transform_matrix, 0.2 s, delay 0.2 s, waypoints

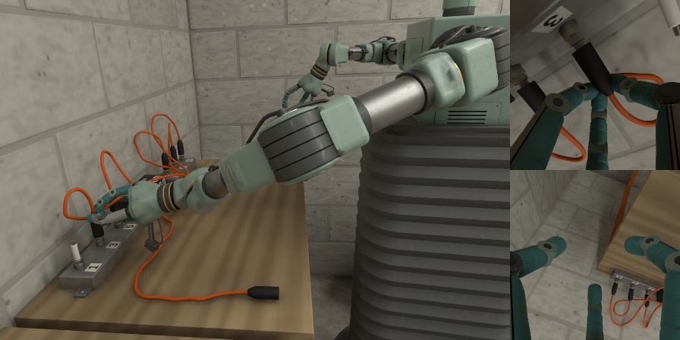R 434 -420 188, 54 -10 -84, 14 99 -3, 70, tips 0 -43 147, 37 22 147, -37 21 147. L 758 336 102, 97 12 -22, -12 99 4, 7, tips 0 26 145, 3 -1 147, -5 3 147. Base. Camera 270 898 425, 23 -91 -34, -97 -23 -4
right matrix: -0.832 0.141 0.537 0.434 0.102 0.990 -0.102 -0.420 -0.545 -0.030 -0.838 0.188; gripper: 0.070; thumb: 0.000 -0.043 0.147; index: 0.037 0.022 0.147; middle: -0.037 0.021 0.147
left matrix: -0.220 -0.118 0.968 0.758 0.018 0.992 0.125 0.336 -0.975 0.045 -0.216 0.102; gripper: 0.007; thumb: 0.000 0.026 0.145; index: 0.003 -0.001 0.147; middle: -0.005 0.003 0.147
base: 0.000 0.000 0.000

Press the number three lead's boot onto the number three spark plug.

right matrix: -0.824 0.138 0.550 0.434 0.100 0.990 -0.098 -0.420 -0.558 -0.026 -0.829 0.187
left matrix: -0.217 -0.118 0.969 0.758 0.020 0.992 0.125 0.336 -0.976 0.047 -0.213 0.106; gripper: 0.029; thumb: 0.000 0.051 0.144; index: 0.006 -0.004 0.146; middle: -0.007 -0.004 0.147
